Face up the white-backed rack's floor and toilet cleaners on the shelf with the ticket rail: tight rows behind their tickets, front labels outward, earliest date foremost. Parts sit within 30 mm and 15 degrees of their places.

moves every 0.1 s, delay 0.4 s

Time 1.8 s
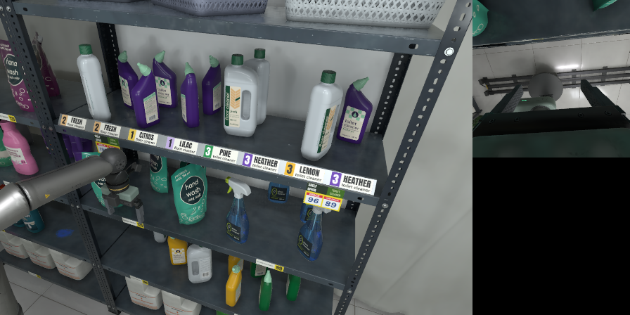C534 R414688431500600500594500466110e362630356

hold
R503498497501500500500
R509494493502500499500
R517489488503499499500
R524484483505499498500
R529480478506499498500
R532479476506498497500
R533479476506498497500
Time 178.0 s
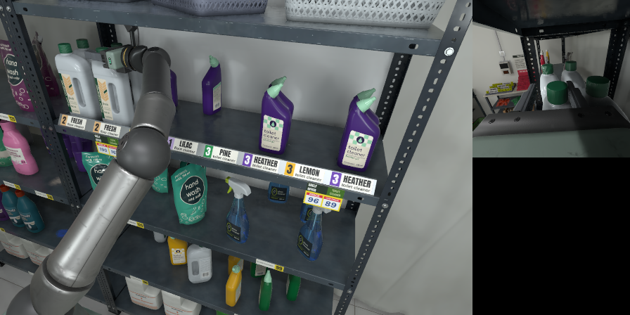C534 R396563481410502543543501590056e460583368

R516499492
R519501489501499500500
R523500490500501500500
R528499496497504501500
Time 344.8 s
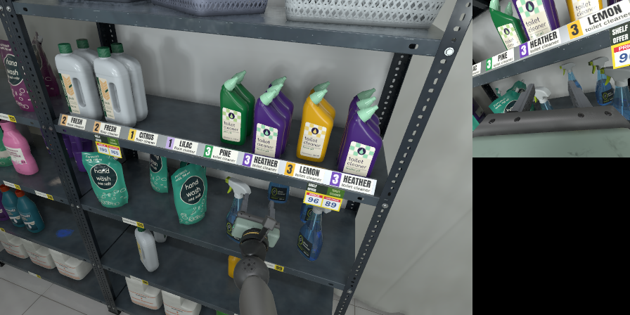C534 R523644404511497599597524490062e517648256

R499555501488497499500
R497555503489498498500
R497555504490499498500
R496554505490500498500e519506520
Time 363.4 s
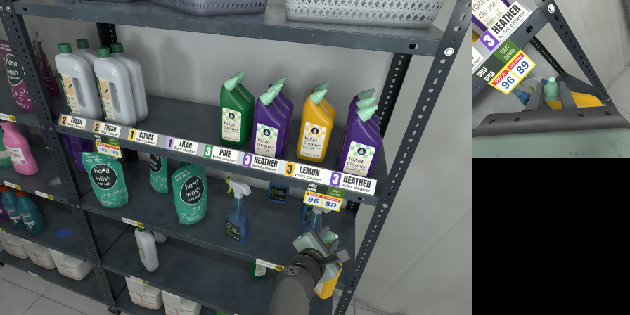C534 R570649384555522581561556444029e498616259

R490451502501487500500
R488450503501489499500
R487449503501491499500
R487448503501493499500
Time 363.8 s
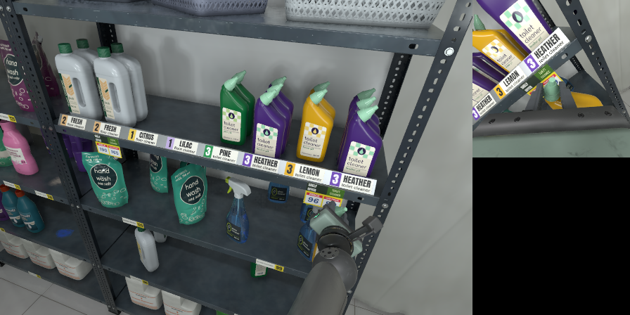C534 R569628385531522593574556462029e495614260

R486448504501493499500
R485448506501493500500
R486449507500494500500
R486449508500495499500
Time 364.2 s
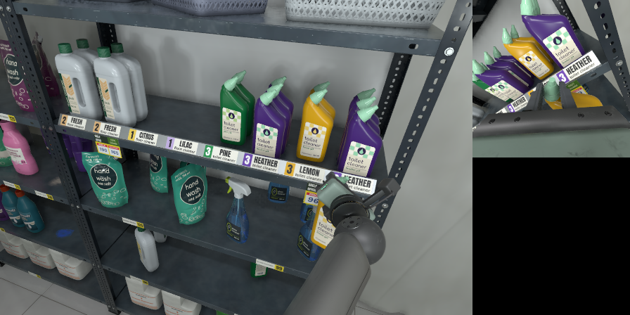C534 R564605386516521596579556475029e494609264

R487452511500495500500
R490457514500495500500
R493465522501495500500
R497475529501496500500
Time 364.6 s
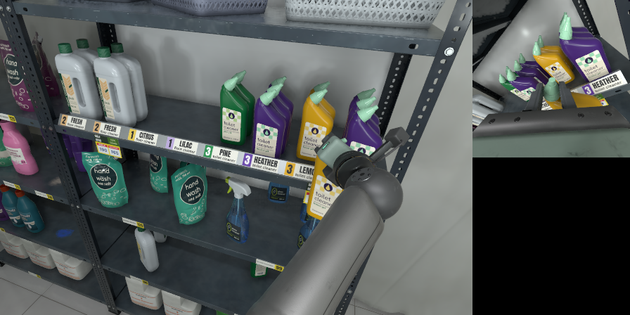C534 R557582389506521598581556483029e492603272

R501484539501496499500
R503491547502495498500
R504500549502495499500
R504507544502496499500
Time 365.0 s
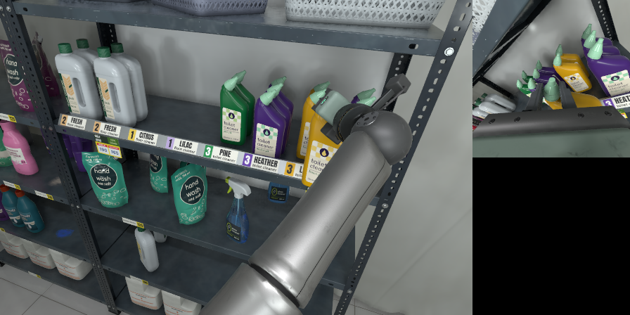C534 R553565396498522598582556489029e494597285

R502515532502496499500
R500523521501497499500
R499525510499498500500
R497523504498499501500
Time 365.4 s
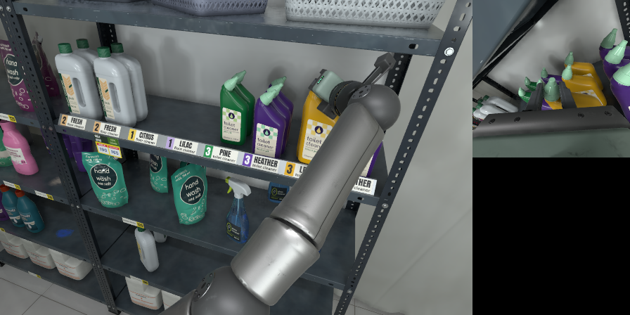C534 R553563417491520598583555497029e504598302

R498516501
R499508499
R500503499
R500501499
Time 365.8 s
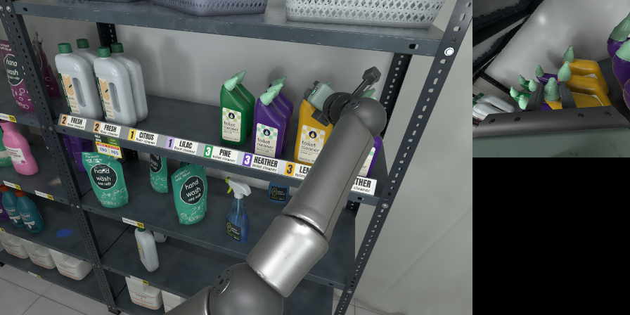C534 R553573426487520597584555500029e509601306

hold
hold
hold
R500501501500500501522
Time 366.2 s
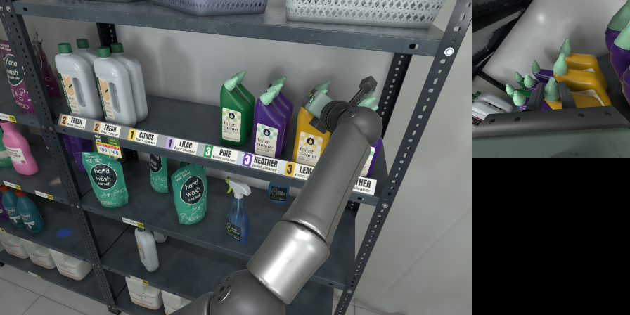C534 R553577426487520597583555500029e509602304

hold
hold
hold
R501499500
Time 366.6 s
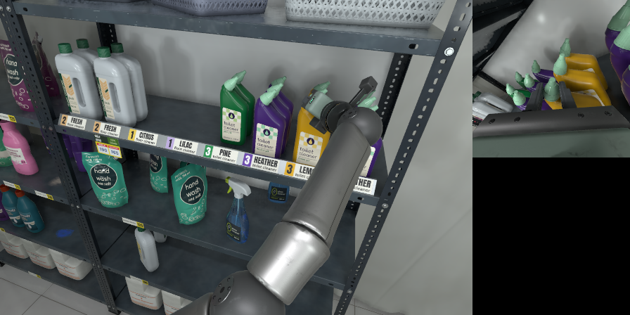C534 R553577425487520597583555500029e509602303

R502497500
R503496497
R502496489
R503495481
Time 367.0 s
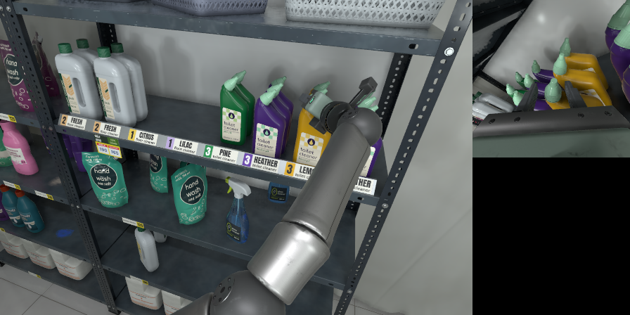C534 R553577426487520597583556500051e509602304

R503493478
R501498476499500499500
R499508473499501498500
R497521473499502497511
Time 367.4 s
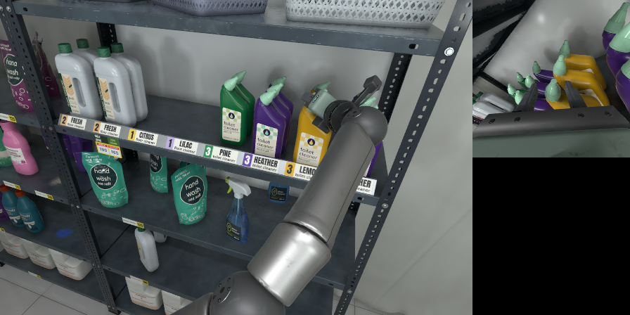C534 R554576422487520597583556500051e509602303

R494535477499503496500
R491545481498503495500
R491549484497503494500
R491549487497503494500
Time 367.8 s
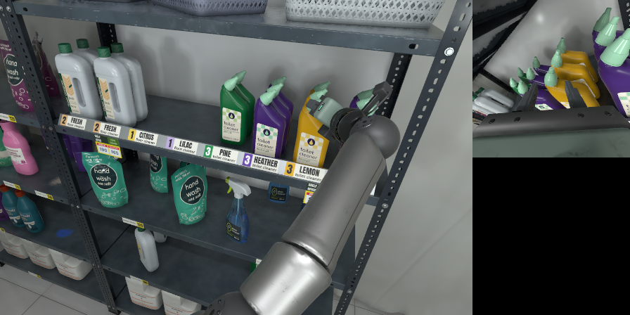C534 R554577411488521597584554498051e506602295

R490548489497503495500
R491549489497503495500
R491549491497503495500
R492549492497503495500
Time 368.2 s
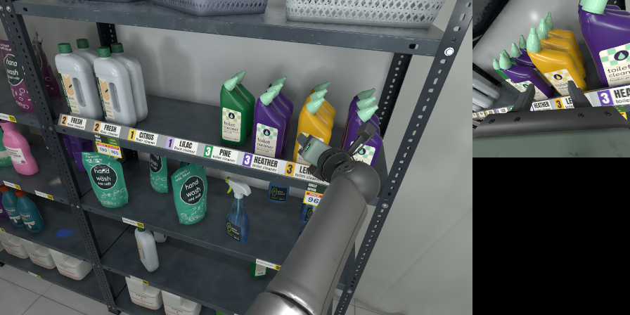C534 R551597403495524597588547492062e501604278

R492550494497503494500
R493551495498503494500
R493552497498503495500
R493552500497502495500
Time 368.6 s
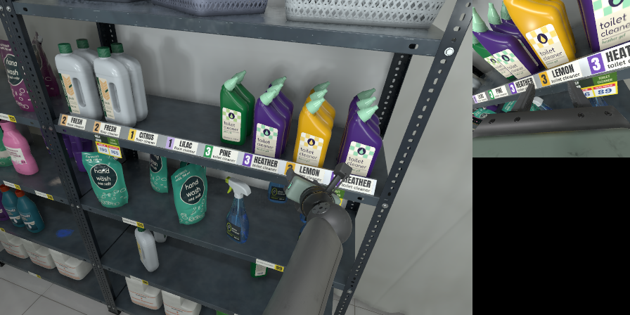C534 R547619398502528596591539486062e497609267

R494551501497502494500
R494551501497502494500
R494551502497502495500
R494552503497502495500
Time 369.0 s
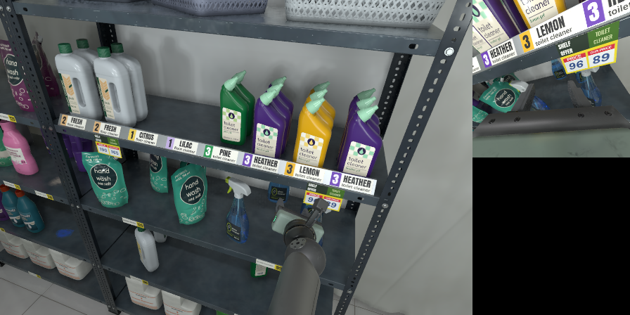C534 R544642397509530595593531481062e498616260

R494552503497502494500
R494551503497502494500
R494551503497502495500
R494551503497502495500
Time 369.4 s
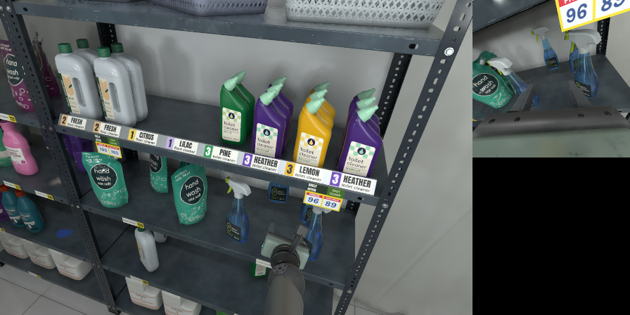C534 R541665397515532593595521478062e504623259

R495551504497502494500e526528511
R494551505497502494500e527532513
R494551507498503494500e528532518
R494549510498503494500e528533524
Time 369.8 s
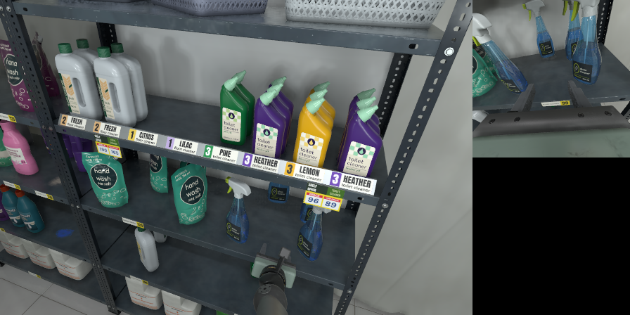C534 R538689399521534592596512474062e514632262

R495546514497503494500e528533529
R496541519497504494500e527535534
R497538525498504494500e526535539
R500534529498503493500e523532543
